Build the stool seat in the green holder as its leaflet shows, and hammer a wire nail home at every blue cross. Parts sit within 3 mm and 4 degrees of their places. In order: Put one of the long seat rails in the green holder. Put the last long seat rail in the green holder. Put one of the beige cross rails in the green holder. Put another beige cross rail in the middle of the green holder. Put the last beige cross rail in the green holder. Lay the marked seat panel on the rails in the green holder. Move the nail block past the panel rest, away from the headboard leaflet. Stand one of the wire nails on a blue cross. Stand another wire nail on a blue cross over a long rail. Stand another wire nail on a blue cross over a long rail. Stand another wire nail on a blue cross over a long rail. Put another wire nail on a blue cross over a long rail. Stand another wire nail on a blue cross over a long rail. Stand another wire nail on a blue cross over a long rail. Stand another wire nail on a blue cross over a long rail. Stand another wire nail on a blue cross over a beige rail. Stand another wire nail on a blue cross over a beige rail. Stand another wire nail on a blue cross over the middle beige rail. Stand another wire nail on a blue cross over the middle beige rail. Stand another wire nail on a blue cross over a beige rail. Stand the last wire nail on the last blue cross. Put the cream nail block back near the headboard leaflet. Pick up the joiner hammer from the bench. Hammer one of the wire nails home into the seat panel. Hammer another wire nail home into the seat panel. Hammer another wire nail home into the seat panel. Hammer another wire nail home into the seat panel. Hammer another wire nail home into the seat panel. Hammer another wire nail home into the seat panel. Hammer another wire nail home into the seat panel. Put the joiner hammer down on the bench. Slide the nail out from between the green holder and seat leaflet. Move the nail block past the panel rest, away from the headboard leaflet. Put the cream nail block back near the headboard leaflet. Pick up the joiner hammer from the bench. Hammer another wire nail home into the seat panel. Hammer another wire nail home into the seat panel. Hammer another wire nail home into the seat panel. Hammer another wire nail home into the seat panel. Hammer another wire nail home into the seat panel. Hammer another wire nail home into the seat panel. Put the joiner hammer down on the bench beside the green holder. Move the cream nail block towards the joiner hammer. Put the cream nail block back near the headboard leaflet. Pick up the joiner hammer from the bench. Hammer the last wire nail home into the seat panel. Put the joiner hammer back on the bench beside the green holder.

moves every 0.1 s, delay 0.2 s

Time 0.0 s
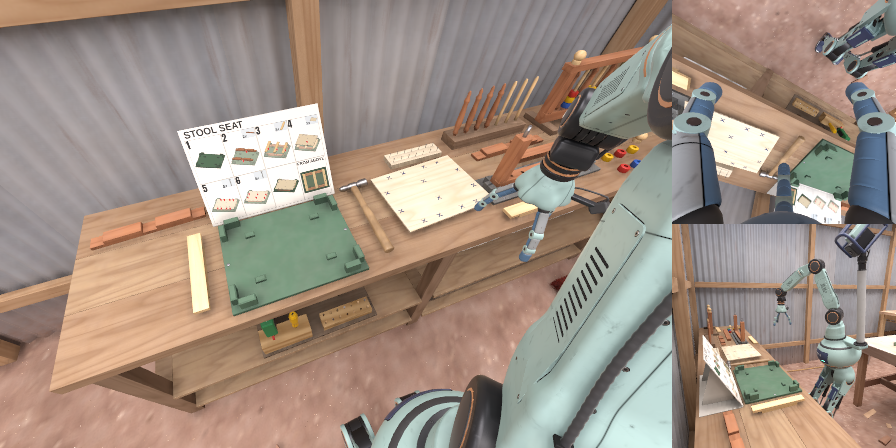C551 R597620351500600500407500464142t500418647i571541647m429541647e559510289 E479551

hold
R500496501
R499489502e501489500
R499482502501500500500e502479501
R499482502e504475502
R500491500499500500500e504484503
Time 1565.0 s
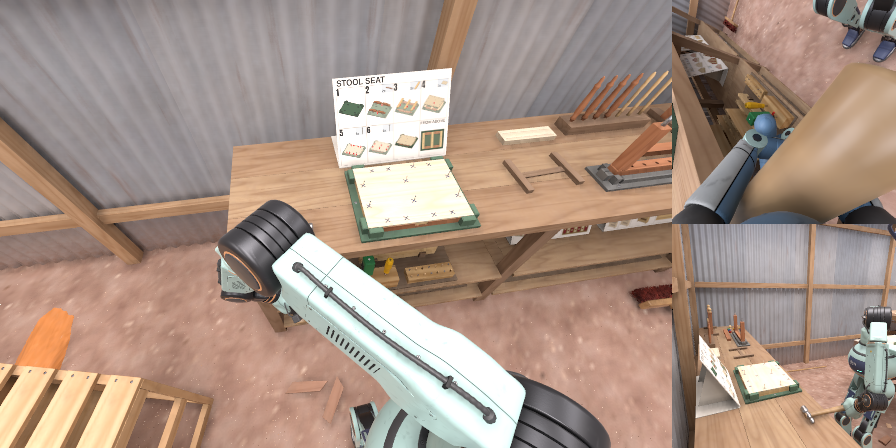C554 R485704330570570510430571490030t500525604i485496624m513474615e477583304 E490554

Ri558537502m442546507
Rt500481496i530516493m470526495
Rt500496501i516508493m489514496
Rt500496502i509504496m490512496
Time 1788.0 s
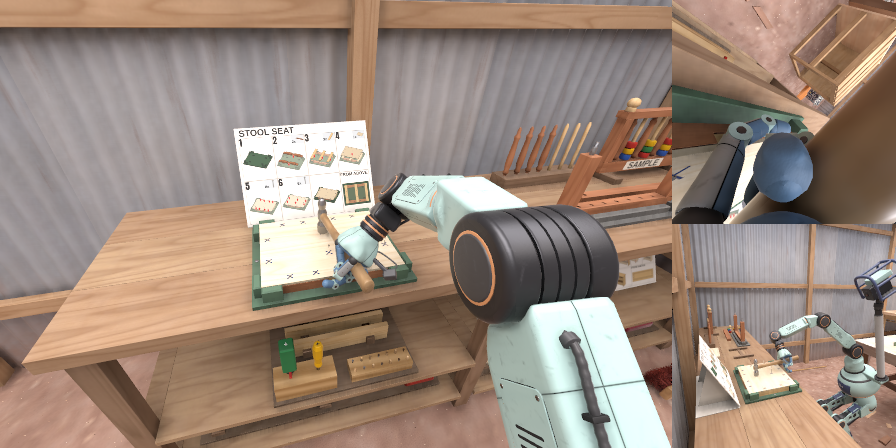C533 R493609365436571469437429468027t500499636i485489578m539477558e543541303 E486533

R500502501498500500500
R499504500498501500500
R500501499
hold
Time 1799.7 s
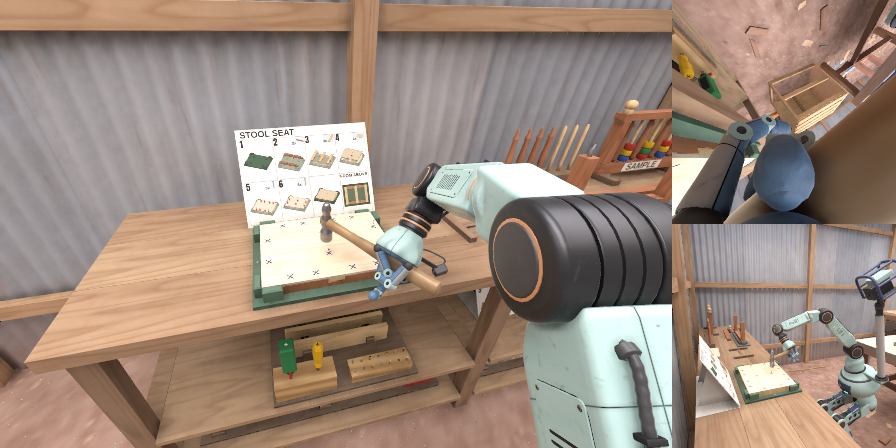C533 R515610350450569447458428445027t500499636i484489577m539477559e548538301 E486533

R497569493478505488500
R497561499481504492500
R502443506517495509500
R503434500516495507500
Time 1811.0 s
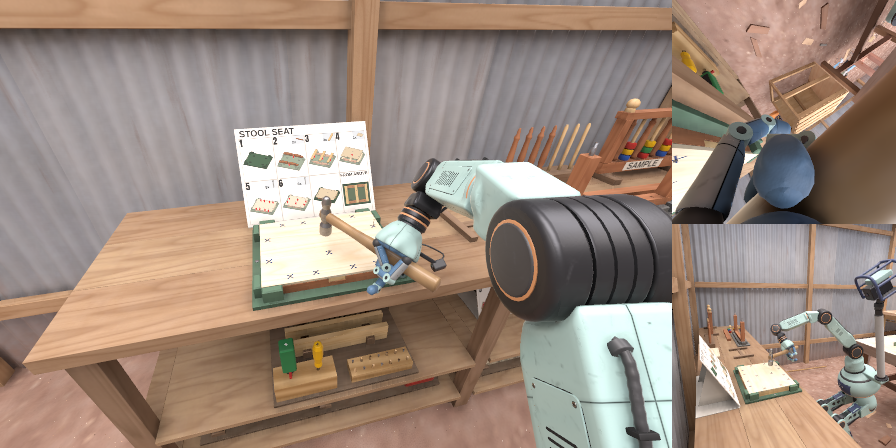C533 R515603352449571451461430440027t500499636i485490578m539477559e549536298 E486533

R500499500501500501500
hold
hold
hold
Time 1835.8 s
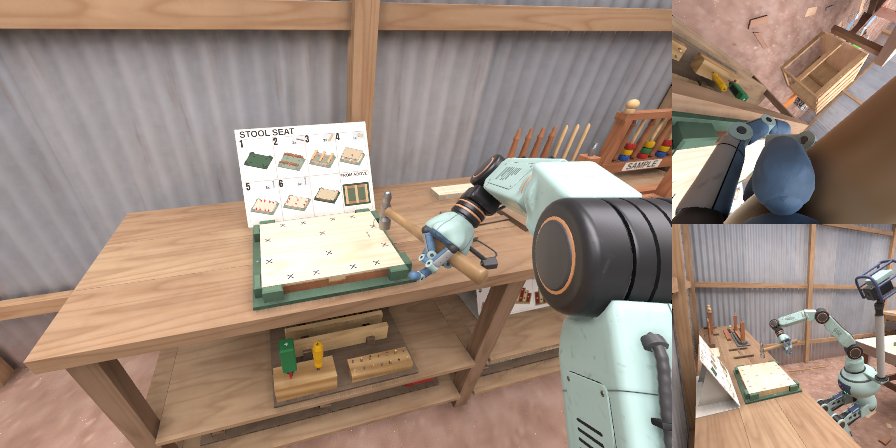C533 R536597359436567463444426463027t500499636i484489578m538478558e559536299 E486533

R500505498
R500501499501500500500
hold
hold
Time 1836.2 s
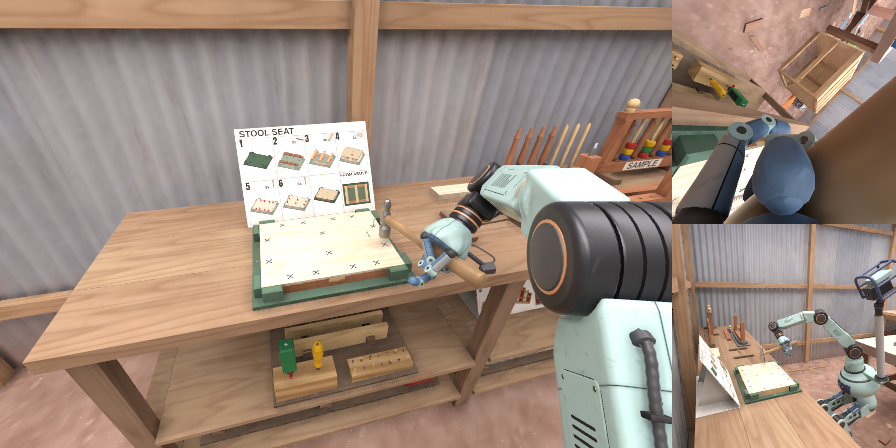C533 R536601358436565460444424468027t500499636i484489578m538478558e560538301 E486533

R500498500503500500500
hold
Ri529524442
R501499501503500500500
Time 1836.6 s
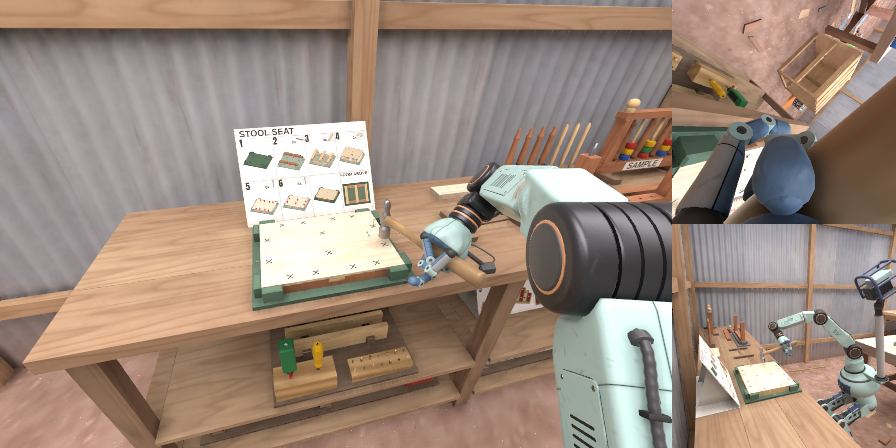C533 R536601358436565459444424468027t500499636i484489578m538478558e560538301 E486533

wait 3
R500487500
R497476500503499500500
R483471499503496500500
R467473498503493500500
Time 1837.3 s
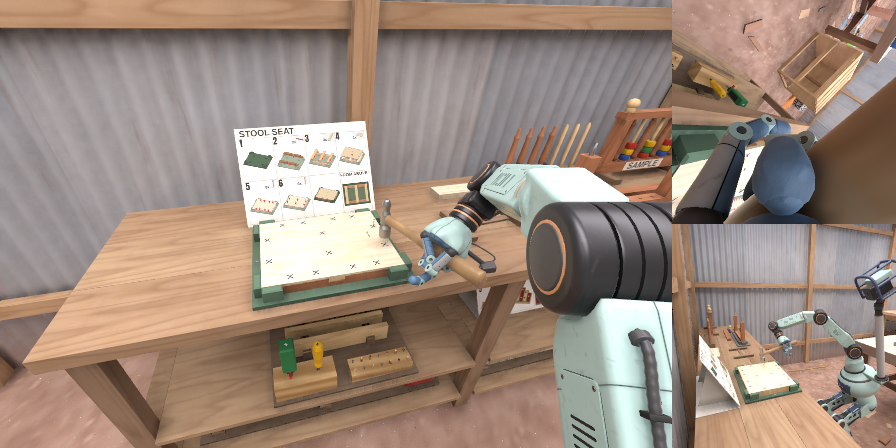C533 R536599358436565459444424468027t500499636i484489578m538478558e560538300 E486533

R453484497503490500500
R446496496502488501500
R443501493502487501500
R442501490503487501500
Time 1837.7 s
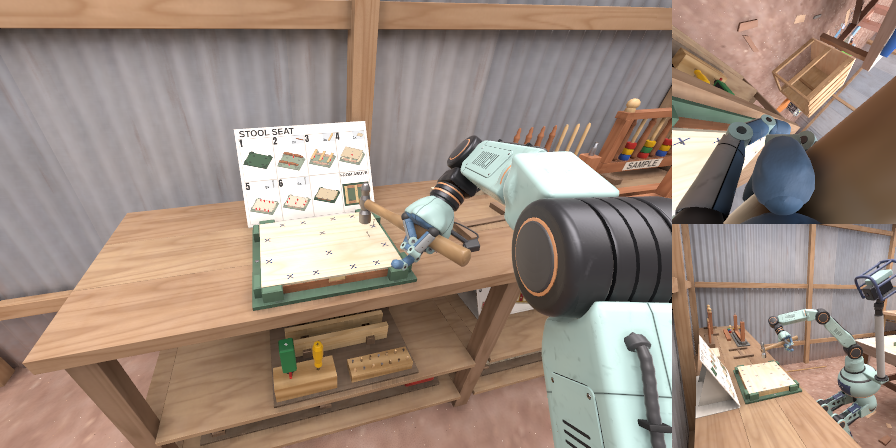C533 R526589357439566455446425463027t500499636i484489578m538478558e554536300 E486533

R443499486503488502500i529524442
R443499484503488502500
R445498481503488502500
R446497479504489502500
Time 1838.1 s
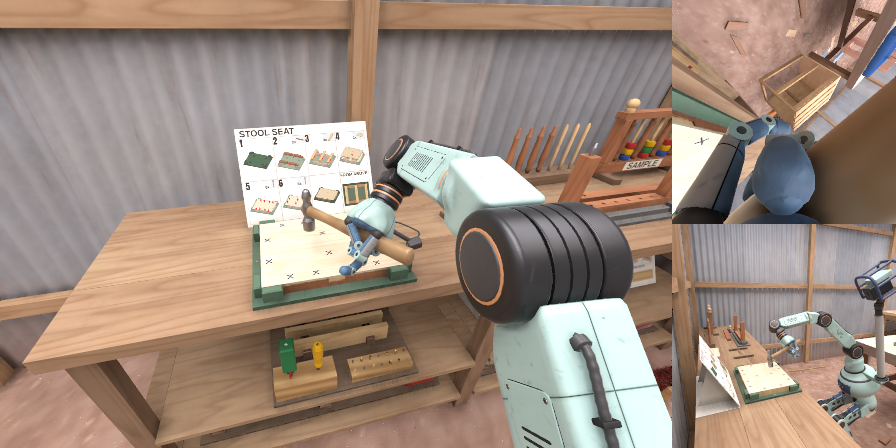C533 R498590351451565443456424452027t500499636i484489578m538478558e542540302 E486533

R451496478504490502500
R457496479503491502500
R469500484503493502500
R481504490503496503500
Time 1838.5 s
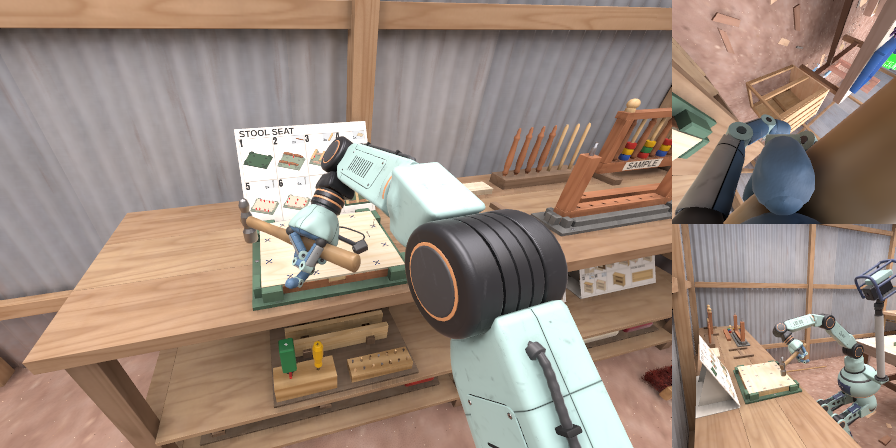C533 R478589343460566437464425444027t500499636i484489578m538478558e531542300 E486533

R491503496
R498500499
hold
hold
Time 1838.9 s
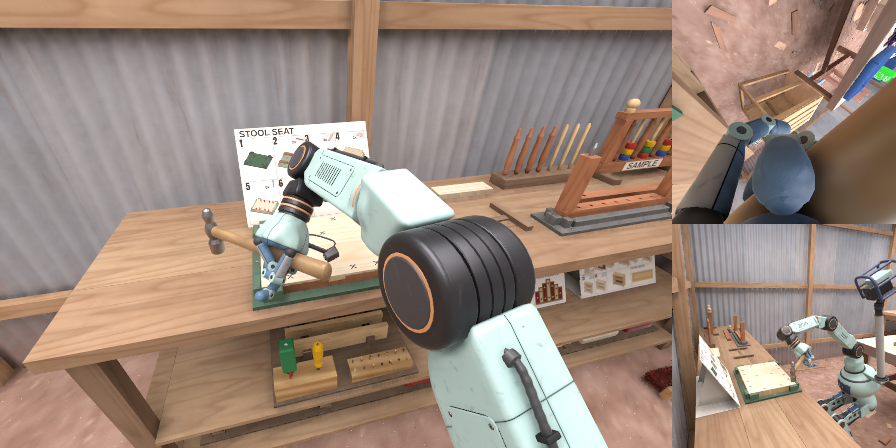C533 R466590336465566434471425440027t500499636i484489578m538478558e525543300 E486533

R500499501502500502500
hold
B500499500
B501497500
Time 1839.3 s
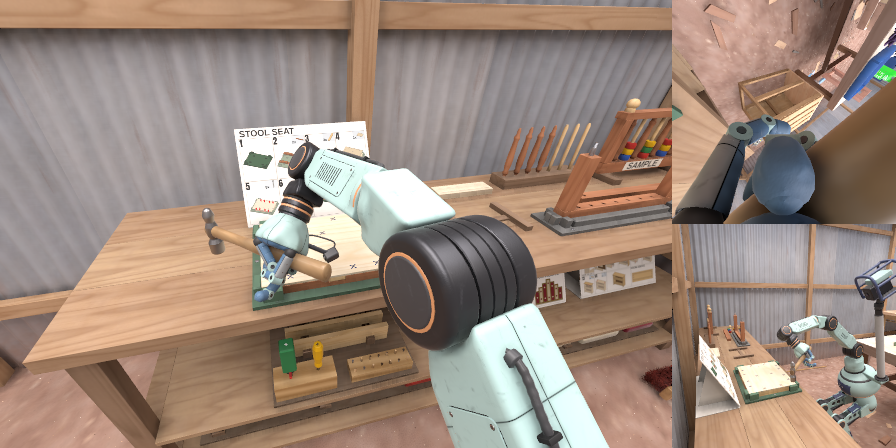C533 R466590336465566434471425441027t500499636i484489578m538478558e526542299 E486533

R501498501502500502500 B502494500
B503490500
B504487500
Ri529523442 B505484500
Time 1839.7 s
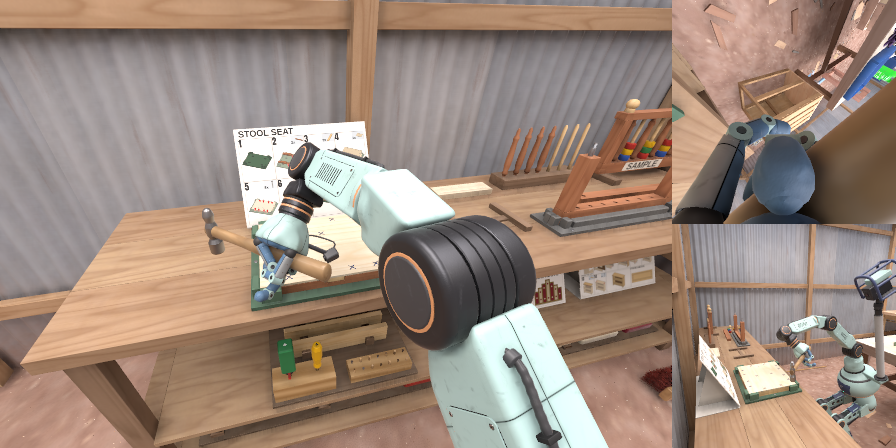C533 R466590336465566434471425441027t500499636i484489578m538478558e526543300 E486533

R500499500 B505481499
B506478499
B507475500
B508473500
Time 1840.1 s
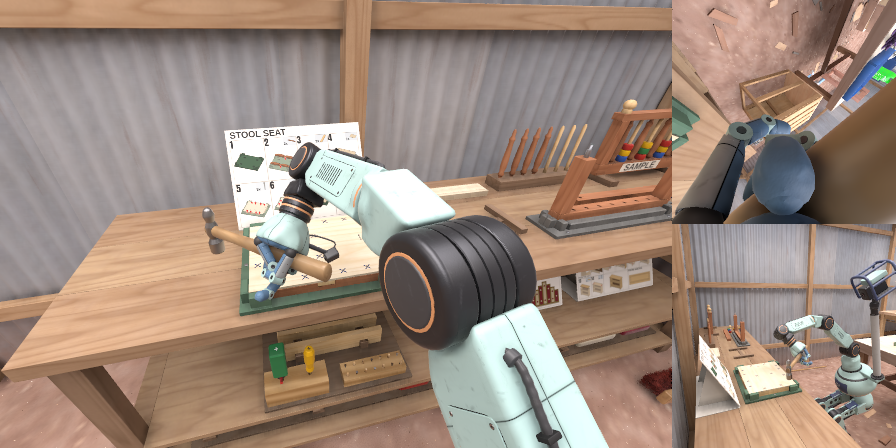C533 R466590336464566434471425441027t500499636i484489578m538478558e526542300 E486533

B508471499
B509469499
B510466500
B510465500
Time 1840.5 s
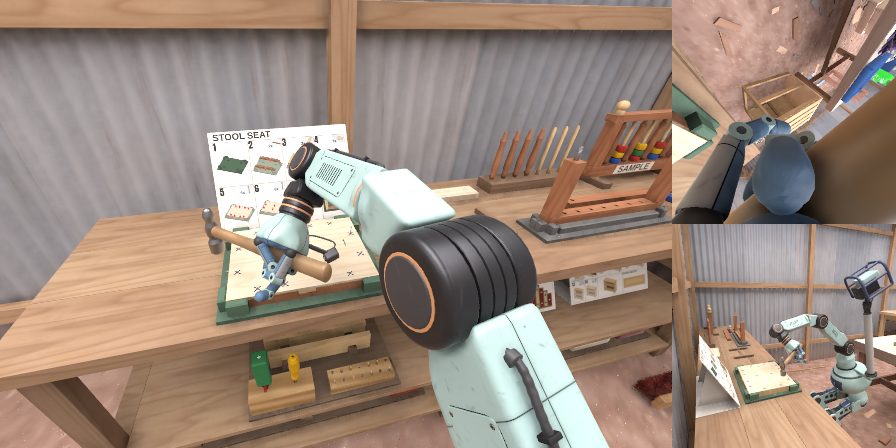C533 R466590336464566434471425441027t500499636i484489578m538478558e526542299 E486533

B510464499
B510463499
B511462499
B511461500
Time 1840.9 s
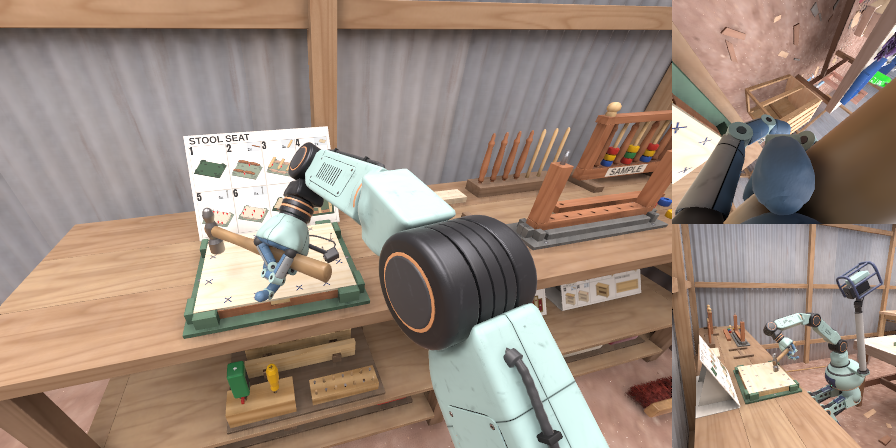C533 R466590336464566434471425441027t500499636i484489578m538478558e526542300 E486533

B511461500
B511461499
B511462499
B511462499
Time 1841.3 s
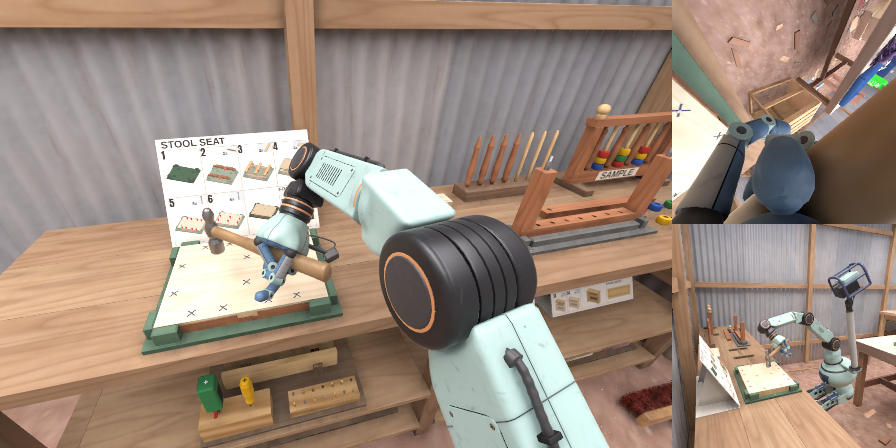C533 R466590336464566434471425441027t500499636i484489578m538478558e525542299 E486533

B511463500
B510464500
B509466499
B509468499
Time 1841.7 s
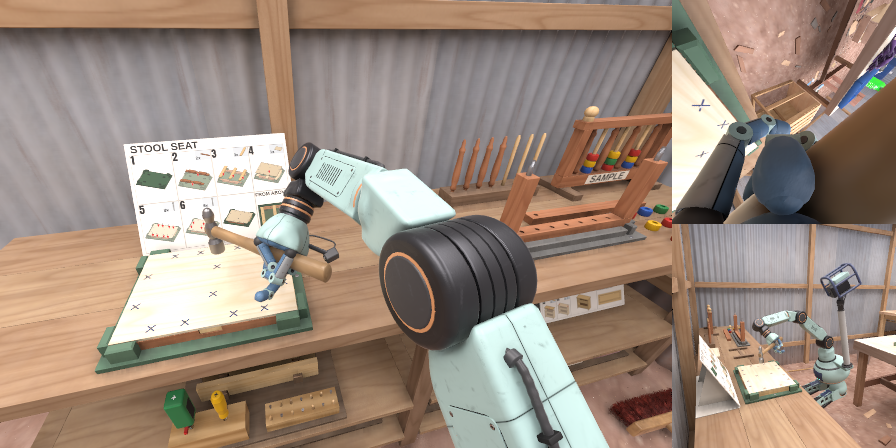C533 R466590336464566434471425441027t500499636i484489578m538478558e526542299 E486533

B509469500
B508471500
B507474499
B507477499
